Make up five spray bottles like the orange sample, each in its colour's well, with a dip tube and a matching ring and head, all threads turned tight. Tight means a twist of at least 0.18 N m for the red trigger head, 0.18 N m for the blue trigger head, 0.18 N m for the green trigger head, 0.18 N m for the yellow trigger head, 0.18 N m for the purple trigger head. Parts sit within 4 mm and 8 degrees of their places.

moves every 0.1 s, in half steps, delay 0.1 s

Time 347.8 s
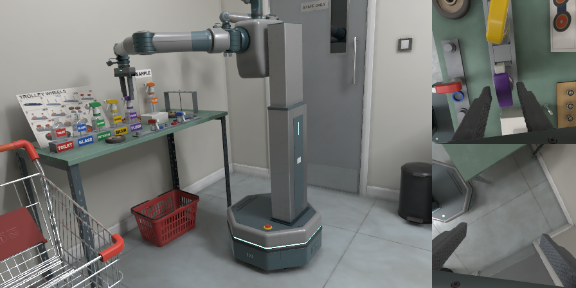C515 R520504859500600500476500597126e603450875 L373550707500600500418500557044e421480636

L513408510
L537394532500494500500
L564394559500492500497
L588412588500488500500
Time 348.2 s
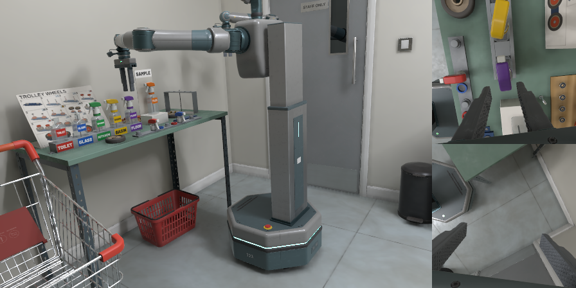C515 R520504858500600500476500597126e603450875 L377535711500600500416499555041e420475637

L602432608500484500500
L607454619500482500500
L608470626499482498500
L605480633499482498500e474474607
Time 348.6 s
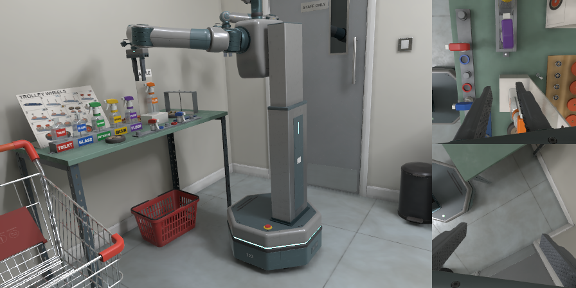C515 R520504859500600500476500597126e603450875 L391526727499600500412499548041e418472644

L601488637502482499497
L595494642502482499500
L587498646502482499500
L581502648502484499500
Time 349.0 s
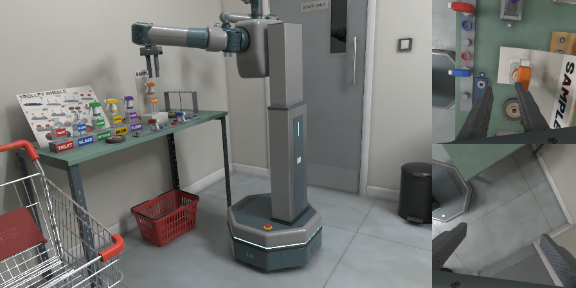C515 R520504859500600500476500597126e603450875 L408525752499600500407500538038e413467668

L575506653502482499497e500488656
L569510656502482499500
L562512656503482500500
L553516658503482500500
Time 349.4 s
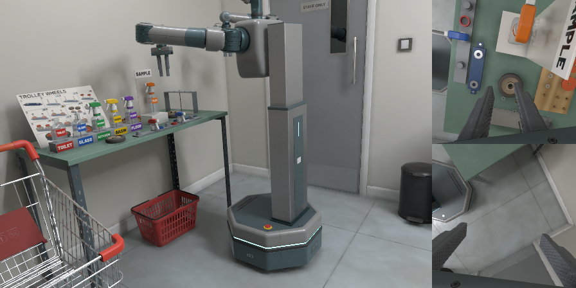C515 R520504859500600500476500597126e603450875 L419526777500600499404500528035e414466692

L546518659501482502497
L540524661501484502500
L533530662501484502500
L526540660503484500500
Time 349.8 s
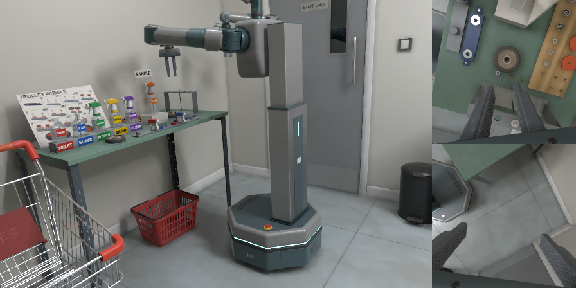C515 R520504859500600500476500597126e603450875 L426530803500600499402500519032e421467719

L520550655503484500500
L511564639504484502500
L506578617503486503500
L501576580
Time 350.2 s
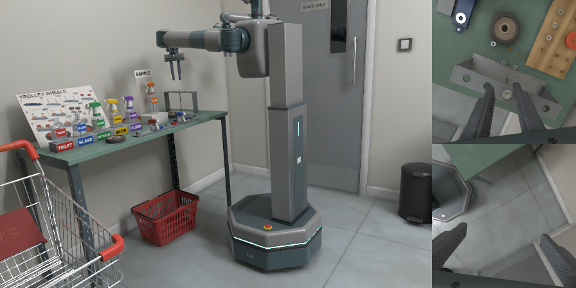C515 R521504859500600500476500597126e603450875 L429538825501600499401501511032e429471737

L499566545
L497542518
hold
hold
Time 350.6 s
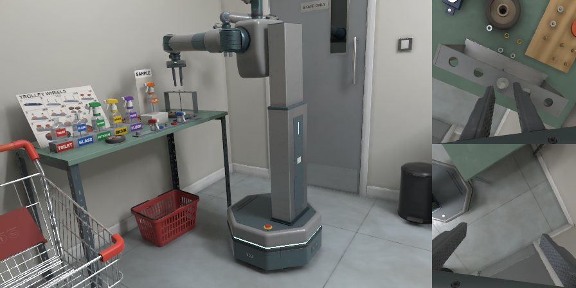C515 R520504859500600500476500597126e603450875 L429548833500600499400500508032e437478748

hold
hold
hold
hold
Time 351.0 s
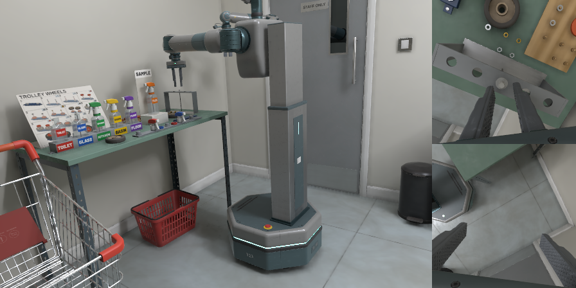C515 R521504859500600500476500597126e603450875 L429549833500600500400500508032e437479748

hold
L498498491
hold
hold
hold
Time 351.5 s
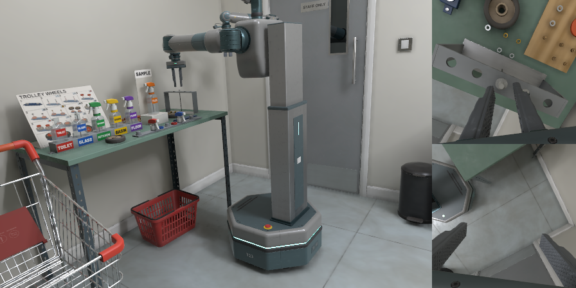C515 R520504859500600500476500597126e603450875 L428549833500600500400500508032e436479747

hold
L503508495
L506518495500500500493
L508530494
L508534494
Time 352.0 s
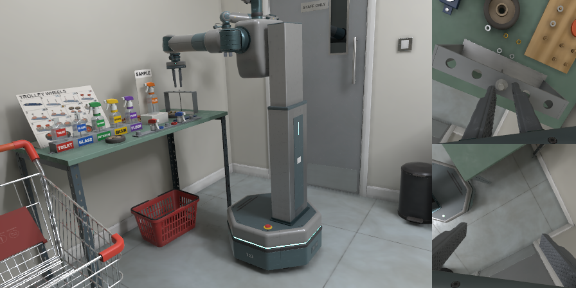C515 R521504859500600500476500597126e603450875 L428550833500600500400500508025e436479747

L506532495
L502524496
L502514496
L502506496500500500483
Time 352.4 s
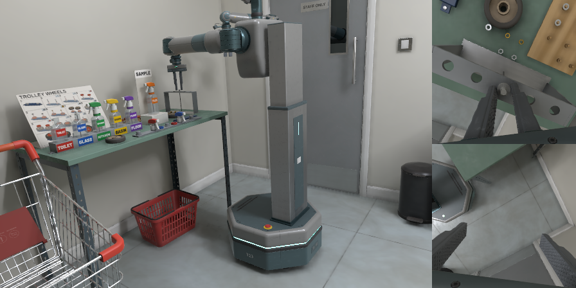C515 R520504859500600500476500597126e603450875 L429555832500600500400500508025e436483747

hold
hold
L500498497
hold
L500498497502500499497
